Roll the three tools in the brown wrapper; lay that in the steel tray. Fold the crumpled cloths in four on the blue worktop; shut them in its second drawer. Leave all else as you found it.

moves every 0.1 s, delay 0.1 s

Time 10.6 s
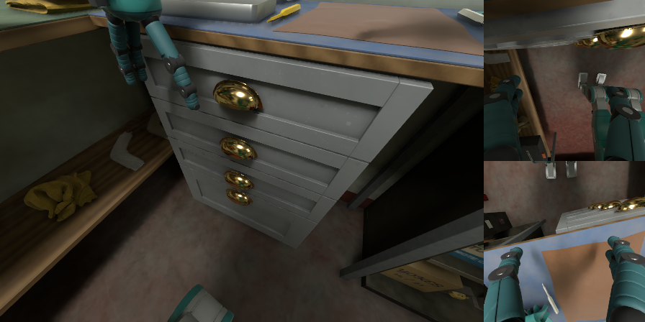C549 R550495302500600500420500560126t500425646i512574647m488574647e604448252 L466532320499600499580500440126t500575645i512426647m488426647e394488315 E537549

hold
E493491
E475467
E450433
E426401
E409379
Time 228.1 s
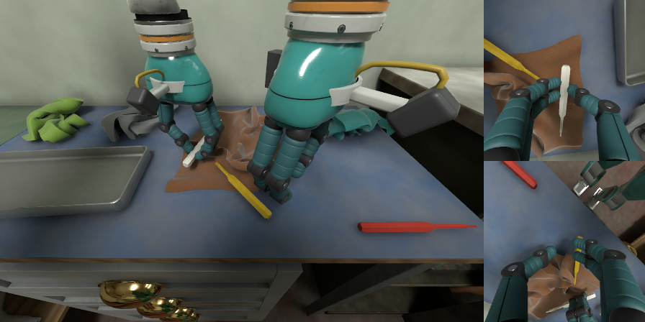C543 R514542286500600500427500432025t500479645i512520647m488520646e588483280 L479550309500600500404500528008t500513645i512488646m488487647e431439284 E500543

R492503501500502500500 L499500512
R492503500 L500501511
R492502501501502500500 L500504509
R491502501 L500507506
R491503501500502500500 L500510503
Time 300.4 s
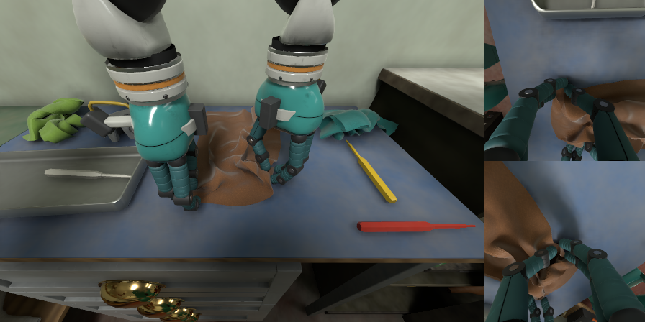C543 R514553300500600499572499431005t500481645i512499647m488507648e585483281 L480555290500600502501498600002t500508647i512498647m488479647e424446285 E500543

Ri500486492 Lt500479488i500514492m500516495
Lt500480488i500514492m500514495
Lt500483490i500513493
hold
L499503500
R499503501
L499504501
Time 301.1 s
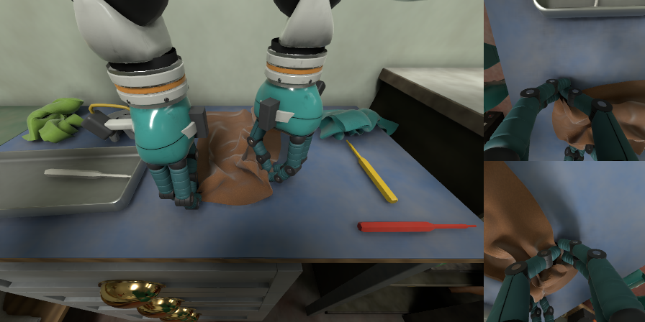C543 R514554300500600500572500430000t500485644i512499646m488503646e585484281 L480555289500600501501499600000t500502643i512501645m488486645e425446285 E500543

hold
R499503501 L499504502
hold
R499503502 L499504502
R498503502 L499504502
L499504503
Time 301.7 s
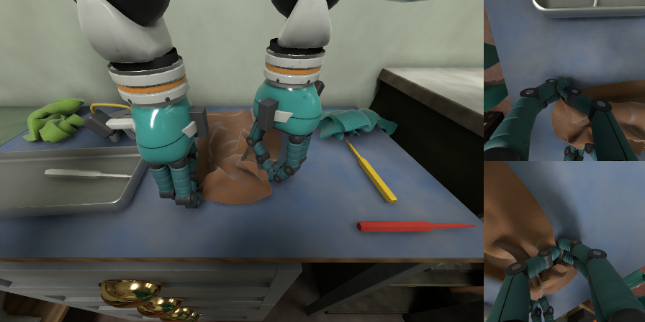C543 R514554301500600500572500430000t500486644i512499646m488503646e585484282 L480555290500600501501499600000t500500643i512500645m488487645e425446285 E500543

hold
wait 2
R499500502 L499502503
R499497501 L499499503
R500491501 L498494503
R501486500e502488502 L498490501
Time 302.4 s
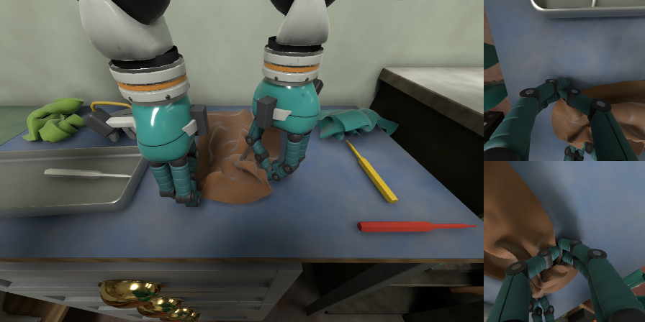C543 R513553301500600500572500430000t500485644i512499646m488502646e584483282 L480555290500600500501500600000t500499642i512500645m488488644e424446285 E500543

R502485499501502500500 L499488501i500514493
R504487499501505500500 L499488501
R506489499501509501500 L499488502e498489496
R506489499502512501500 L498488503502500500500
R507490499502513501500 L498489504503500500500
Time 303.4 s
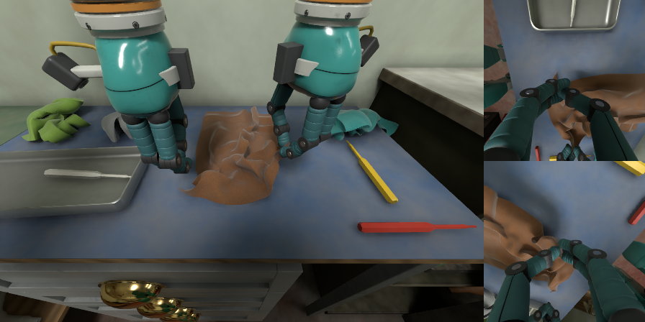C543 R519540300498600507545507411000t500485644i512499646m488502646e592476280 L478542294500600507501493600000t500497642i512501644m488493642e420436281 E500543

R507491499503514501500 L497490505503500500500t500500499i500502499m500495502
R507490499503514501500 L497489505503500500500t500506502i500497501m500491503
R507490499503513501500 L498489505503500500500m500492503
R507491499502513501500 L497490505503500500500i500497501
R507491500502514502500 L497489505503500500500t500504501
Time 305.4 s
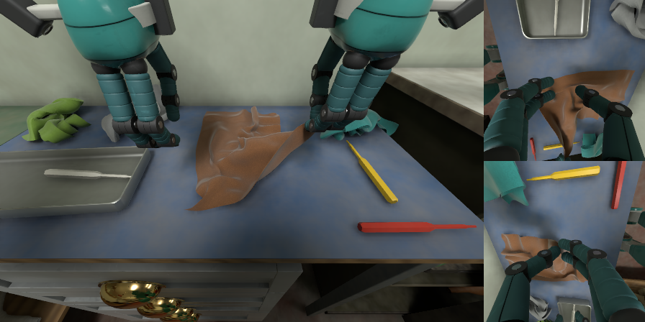C543 R526530300500599517500517401000t500485644i512499646m488502646e600472277 L475533297500599514501486599036t500528645i512474647m488475647e417430278 E500543

L503509491496500500500
L502510490495500500500i500501500
L502510490495500500500t500499500
L503510491496500500500
L503510491496500500500
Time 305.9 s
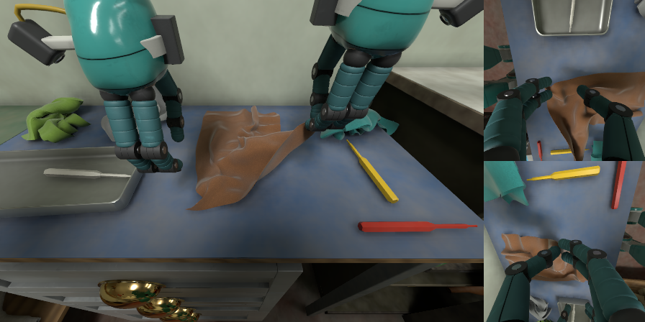C543 R526529300500599517500517401000t500485644i512499646m488502646e600471277 L477538292500600506501494600037t500528645i512473647m488474647e419433280 E500543

L503510491496500500500
L503510491496500500500
L502508493496500500500
L501505495
L500502498499500500500
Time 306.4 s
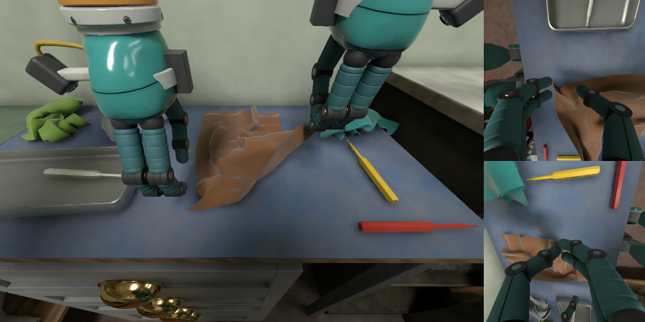C543 R526529300500599517500517401000t500485644i512499646m488502646e600471277 L478543287500600499501501600037t500527645i512473647m488474647e421437282 E500543

L500501499
hold
hold
L501501499t500498499i500502499m500502499
L503503498t500494499i500505499m500505499
L505505497t500498500i500502500m500502500
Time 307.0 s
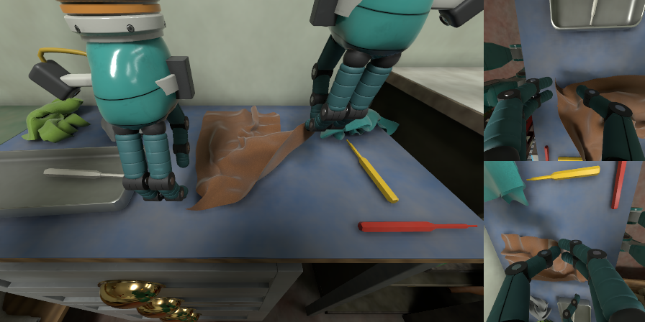C543 R526529300500599517500517401000t500485644i512499646m488502646e600471277 L478544287500600499501501600035t500526645i512475646m488475646e421437282 E500543

L506506497t500501501i500500501m500499501
L506507497
L506507497i500499500m500499500
L506507496
L506506496
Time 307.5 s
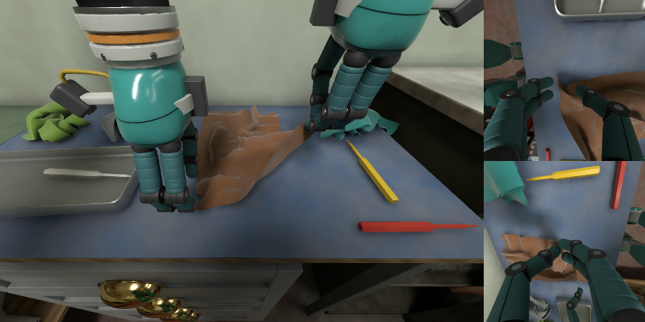C543 R526529300500599517500517401000t500485644i512499646m488502646e600471277 L482547285500600499501501600034t500526646i512475647m488475647e425440284 E500543

L505507497
L505508498e508503502
L503509498
L502509498
L501510499
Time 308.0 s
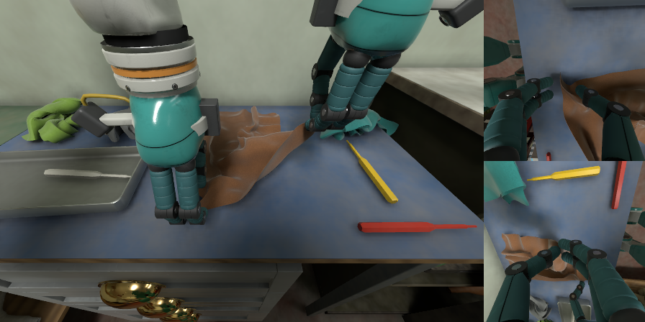C543 R526530300500599517500517401000t500485644i512499646m488502646e600471277 L484552283499600499501501600034t500526646i512475647m488475647e429443285 E500543

L500509500
L500507500
L500505500
hold
Lt500501500
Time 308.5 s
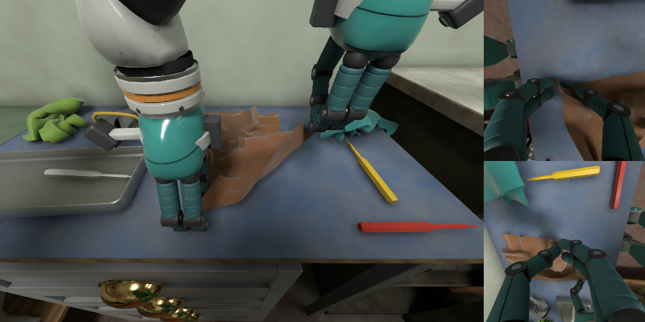C543 R526530300500599517500517401000t500485644i512499646m488502646e600471277 L484555283500600499501501600033t500525645i512475647m488475647e429445286 E500543

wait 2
Lt500497500i500504500m500504500
Lt500496500i500505500m500505500
hold
Lt500495500i500505500m500505500
Lt500501500i500505500m500505500
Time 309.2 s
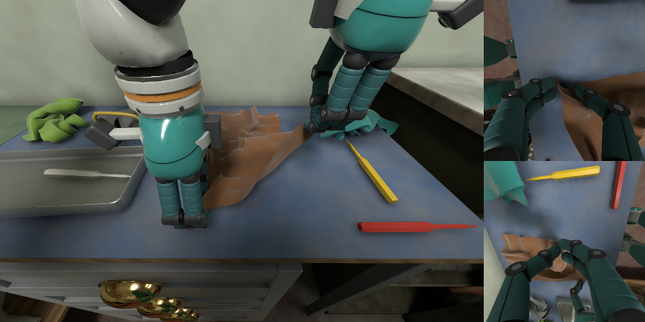C543 R526530300500599517500517401000t500485644i512499646m488502646e600471277 L484555284500600499501501600028t500524645i512479647m488480646e429445286 E500543

Lt500501500i500505500m500505500
Li500505500m500505500
Li500505500m500505500
Li500506500m500505500
Lm500505500
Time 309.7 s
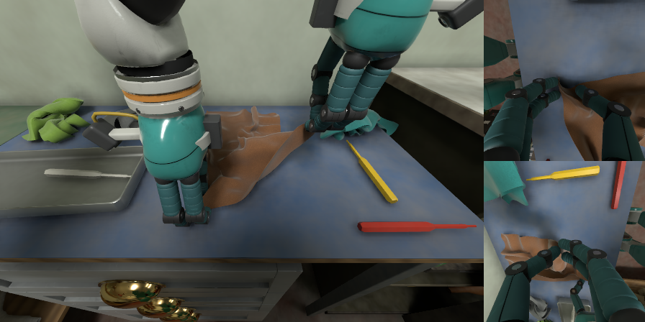C543 R526530300500599517500517401000t500485644i512499646m488502646e600471277 L484555283499600499501501600024t500526645i512483647m488487647e429445286 E500543

Li500506499m500505500
Li500507499m500505500
Lm500505500
Li500506500m500505500
Li500505500m500505500
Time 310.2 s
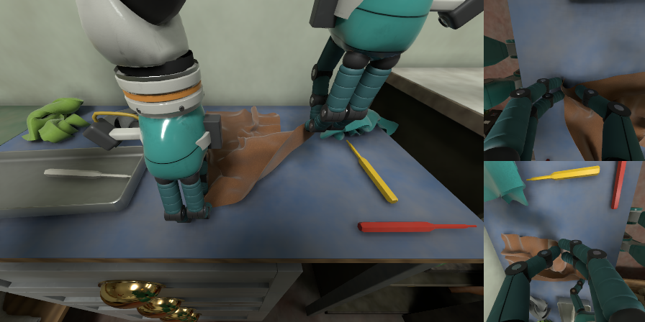C543 R526530300500599517500517401000t500485644i512499646m488502646e600471277 L484555283499600499501501600017t500525645i512489647m488494647e429445286 E500543

Li500505500m500506500
Li500506500
Li500506500
Li500506500
Lt500495499i500503498m500506498
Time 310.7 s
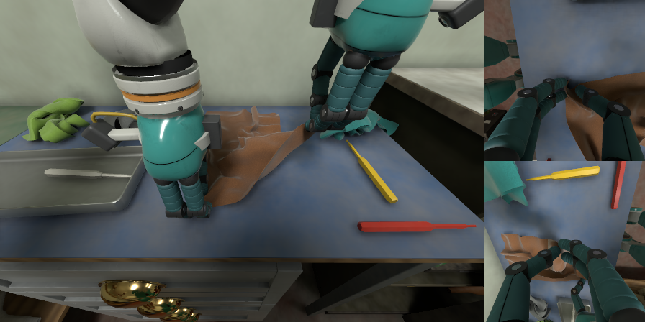C543 R526530300500599517500517401000t500485644i512499646m488502646e600471277 L484555283500600499501501600012t500526645i512497647m488497648e429445286 E500543

Lt500487496i500508495m500512494
Lt500479493i500513493m500518491
Lt500481493i500513494m500515492
Li500512494
Lt500483493i500513493
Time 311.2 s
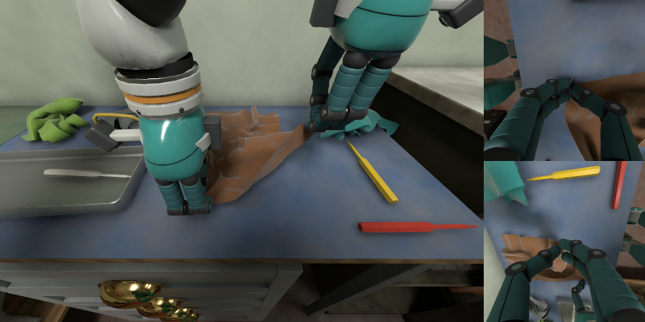C543 R526530300500599517500517401000t500485644i512499646m488502646e600471277 L484555283500600499501501600000t500518644i512501645m488504645e429446286 E500543

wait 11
L499500500
L499497500
L499494501
L500491501i500513493
L500491501
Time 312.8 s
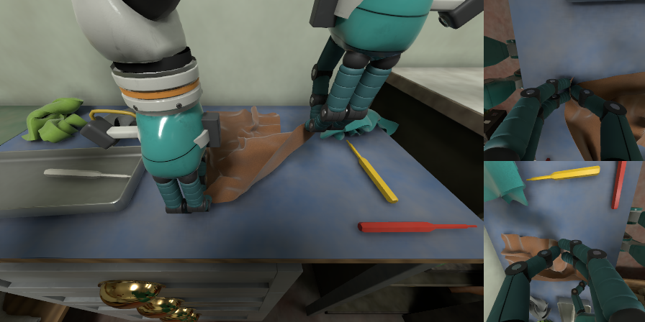C543 R526530300500599517500517401000t500485644i512499646m488502646e600471277 L484553283500600499501501600000t500518644i512501645m488504645e428444285 E500543

L500490501
L500490502
L499491501
L499494501
L500495501
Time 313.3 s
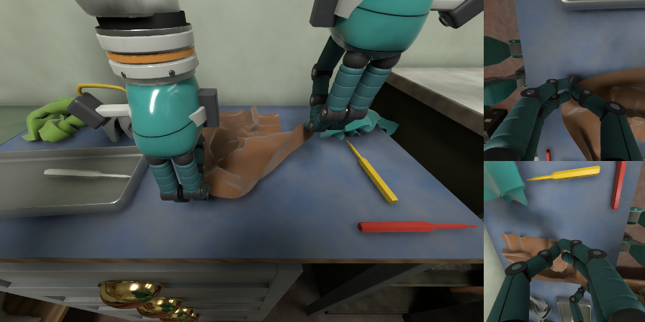C543 R526530300500599517500517401000t500485644i512499646m488502646e600471277 L484549284500600499501501600000t500518644i512501645m488504645e427441284 E500543

hold
hold
hold
R500497501503500500500 L498496503501500500500
R500494503505500500500 L496492507503500500500
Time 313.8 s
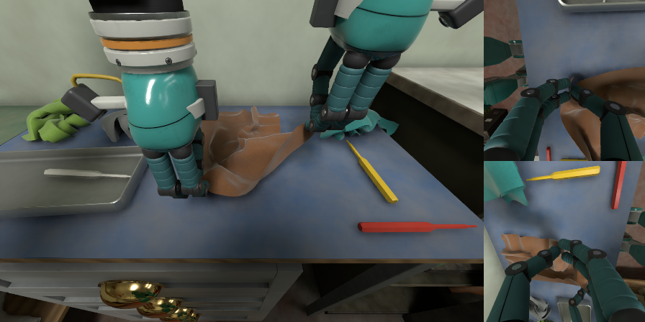C543 R526530300500599517500517401000t500485644i512499646m488502646e600471277 L484547284500600499501501600000t500518644i512501645m488504645e426441284 E500543

R500489508507500500500 L493486511505500500500e494485494
R500486511507500500500 L491482514507500500500e492482492
R500484513507500500500 L490479517508500500500e489482490
R500484514507500500500 L490479517508500500500e488484490
R500483515507500500500 L490479517508500500500e489484490
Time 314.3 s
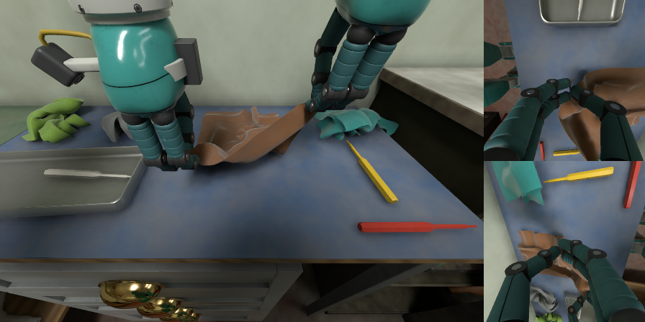C543 R526523305500595530500530405000t500485644i512499646m488502646e600467276 L479538292500599510501490599000t500518644i512501645m488504645e421432279 E500543

R500484515506500500500 L491480517507500500500
R500483515506500500500 L493479517508500500500
R500483515507500500500 L495478518508500500500
R500483515507500500500 L496478518508500500500
R500483515507500500500 L498479518509500500500
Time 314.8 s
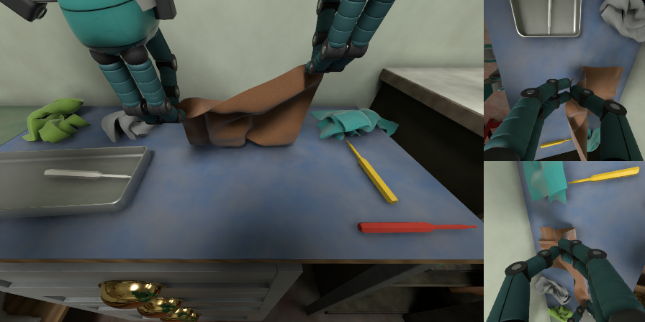C543 R526514313500592540500540408000t500485644i512499646m488502646e600463277 L476528301500597523501477597000t500518644i512501645m488504645e417426275 E500543

R500483515507500500500 L499479518509500500500
R500484515506500500500 L500478518508500500500
R500483515506500500500 L500478519508500500500e500488493
R500483515507501500500 L499478519509500500500
R500484515507500500500 L499479518509500500500
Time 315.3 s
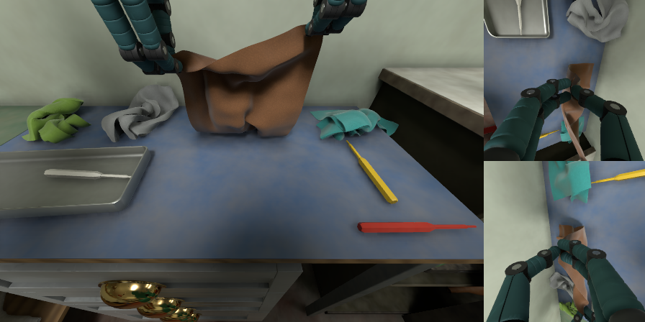C543 R526505321500586551500551414000t500485644i512498646m488501645e599459277 L475516311500592538501462592000t500518644i512502645m488504645e415420271 E500543

R500483515507500500500 L500478518509500500500
R500483515506500500500 L500479518509499500500
R500484515506500500500 L499479518508499500500
R500484516506500500500 L499479519508500500500t500482492
R500483516506500500500 L500478519509500500500
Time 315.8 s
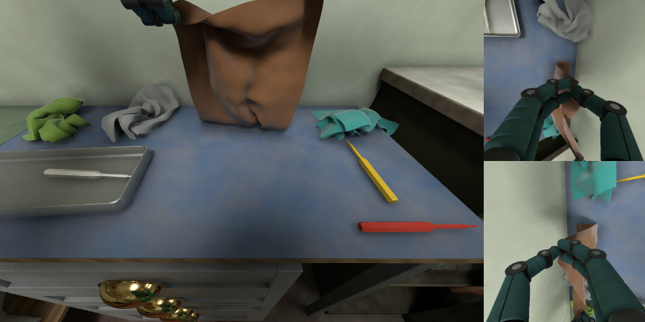C543 R526496330500580561500561420000t500485644i512498646m488501645e599456277 L475505321500585552500448585000t500519644i512502645m488504645e414416268 E500543

R500484516506500500500 L500479518509500500500
R500485515506500500500 L499479519508500500500
R500484516505500500500 L500479519507500500500e502494496
R500483516505500500500 L500479519507500500500
R500484516506500500500 L500480520507500500500
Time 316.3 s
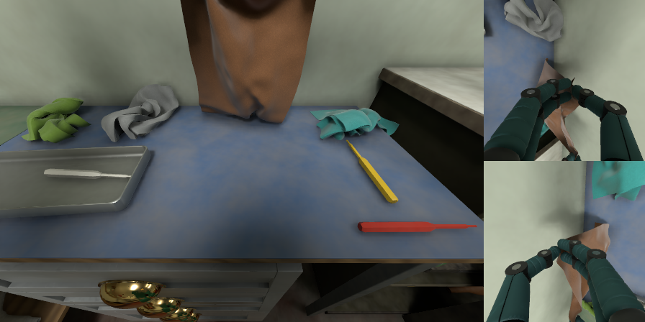C543 R526486339500572569499569428000t500485644i512498646m488501645e597452277 L475491333500576566501434576000t500519644i512502645m488504644e414413266 E500543

R500486516506500500500 L500481520507500500500
R500484516506500500500 L500480520507500500500
R500483516505500500500 L500479520507500500500
R500484516505500500500 L500479520507500500500
R500485516506500500500 L500480519507500500500
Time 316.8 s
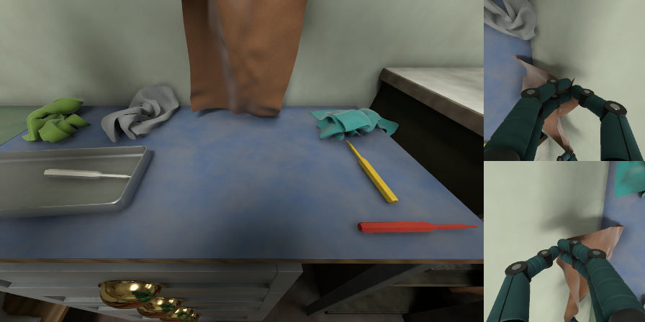C543 R526478347500566575500575434000t500485644i512498646m488501645e596451278 L475482343500568574501426568000t500519644i512502645m488504644e415413266 E500543

R500485516506500500500 L500480519507500500500
R500485515505500500500 L500480519507500500500
R500487512504500500500 L500484515506500500500
R500491508503500500500 L500489510504500500500e503497499
R500496504502500500500 L500495505
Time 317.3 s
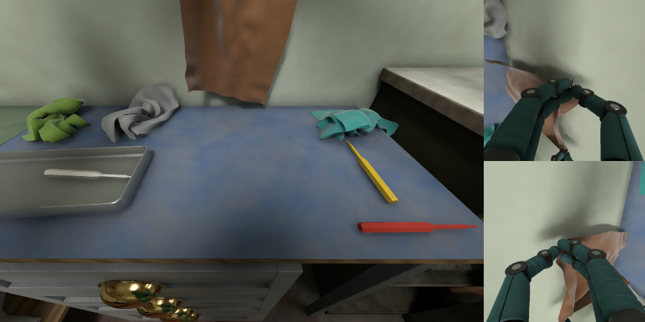C543 R526469356500558581500581442000t500485644i512498646m488501645e593449279 L475471354500558582501418558000t500519644i512502645m488504644e417412266 E500543

hold
hold
hold
hold
hold
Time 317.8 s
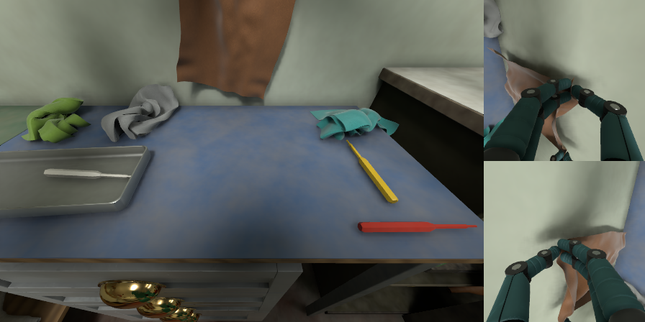C543 R526468357500557582500582443000t500485644i512498646m488501645e593449279 L475470355500557582501418557000t500519644i512502645m488504644e417411266 E500543

hold
hold
hold
hold
hold
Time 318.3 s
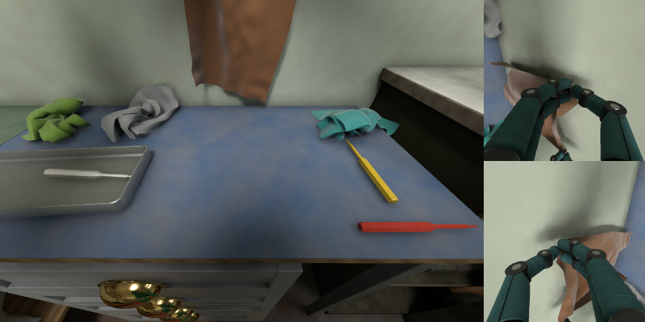C543 R526469357500557582500582443000t500485644i512498646m488501645e593449279 L475470355500557582501418557000t500519644i512502645m488504644e417411266 E500543

hold
hold
hold
hold
hold
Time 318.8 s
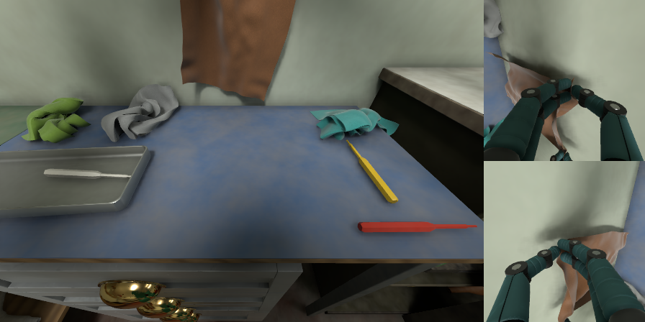C543 R526469357500557582500582443000t500485644i512498646m488501645e593449279 L475470355500557582501418557000t500519644i512502645m488504644e417412266 E500543

hold
hold
hold
hold
hold
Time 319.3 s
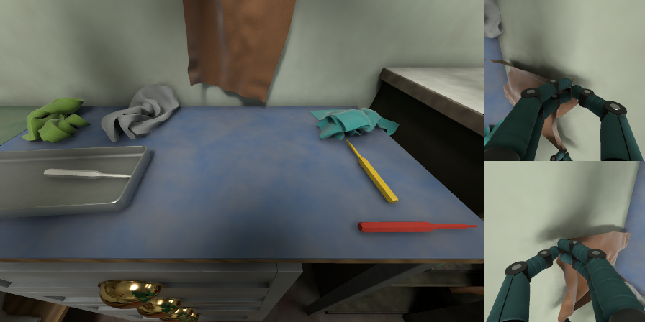C543 R526469357500557582500582443000t500485644i512498646m488501645e593449279 L475470355500557582501418557000t500519644i512502645m488504644e417412266 E500543

hold
hold
hold
hold
hold
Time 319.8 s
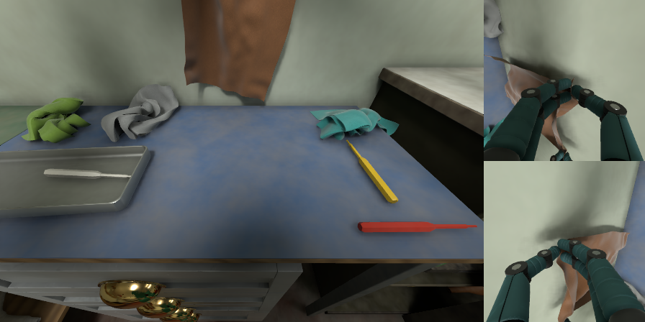C543 R526469357500557582500582443000t500485644i512498646m488501645e593449279 L475470355500557582501418557000t500519644i512502645m488504644e417412266 E500543

hold
hold
hold
R500504499499500500500 L500504500
R501510498498500500500 L500510500499500500500
R501516496496500500500 L499517500498500500500
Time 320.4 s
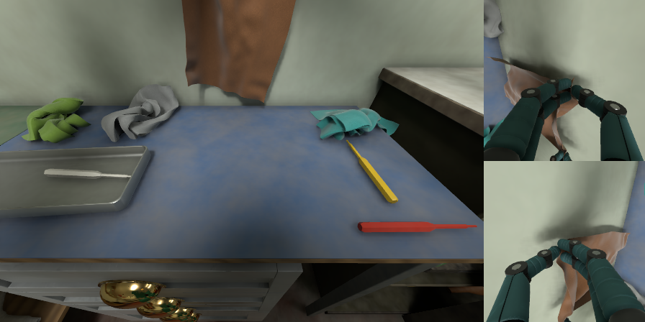C543 R526471356500558581500581442000t500485644i512498646m488501645e594449279 L475472355500558582501418558000t500519644i512502645m488504644e417412266 E500543

R501520493495500500500 L499521500498500500500
R500521490494500500500 L499523498498501500500
R501520488494500500500 L499523497497500500500
R501519487494500500500 L499521495496500500500
R500519485493500500500 L500521492495500500500
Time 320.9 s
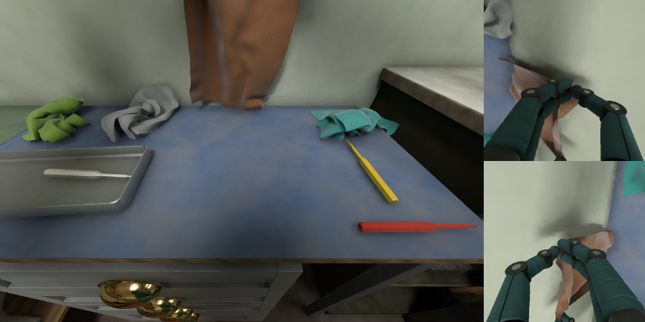C543 R527480351500566576500576434000t500485644i512498646m488501645e595452279 L474483354500561579501421561000t500519644i512502645m488504644e417416269 E500543

R500518485493500500500 L500520489495500500500
R500518485493500500500 L500519488494500500500
R500519485493500500500 L499519487493500500500e501501501
R499519485493500500500 L500518486493500500500e501500500
R500518485494500500500 L500518485494500500500e500502501
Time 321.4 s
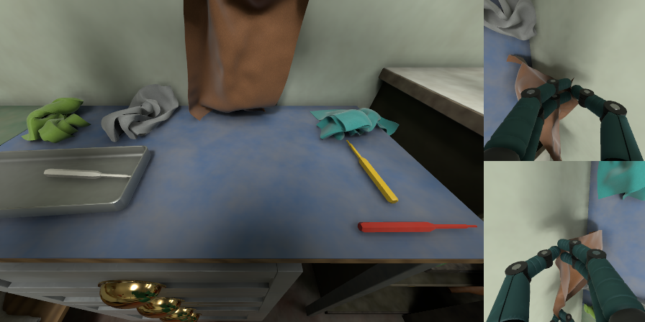C543 R527491343500575567500567425000t500485644i512498646m488501645e596455278 L474493347500569572501428569000t500519644i512502645m488504644e417418271 E500543

R500517484493500500500 L500518486494500500500
R500518483493500500500 L500519486493500500500
R500517483494500500500 L500517486493500500500
R500517483493500500500t500513494 L500517485493500500500
R500516484493500500500 L500517484494500500500
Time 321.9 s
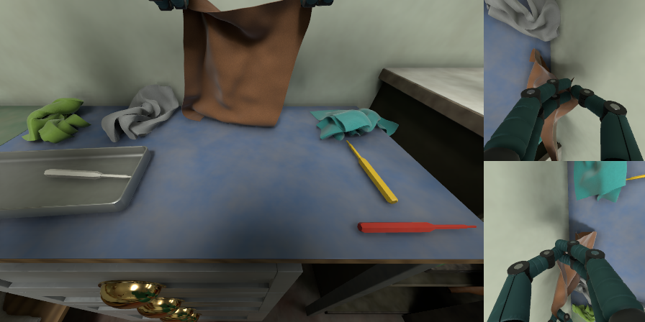C543 R527502333500583556500556417000t500490642i512495644m488497644e598459278 L474504338500578562501438578000t500519644i512502645m488504644e416420272 E500543

R499517483493500500500 L500517484493500500500
R500518483493500500500 L500517484493500500500
R500517483493500500500 L500517484493500500500
R500516483494500500500 L500517484493500500500
R500517483494500500500 L500516484493500500500
